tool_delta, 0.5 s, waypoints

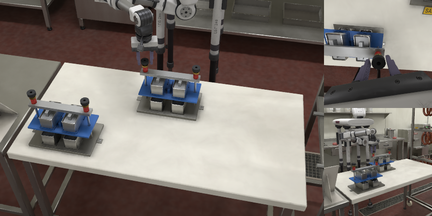R -85 1110 1453, 0 100 0, -100 0 -8, 43. Base. Camera 2140, -1 69 72, 100 1 0

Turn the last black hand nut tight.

R500500500500500369500 B500500500
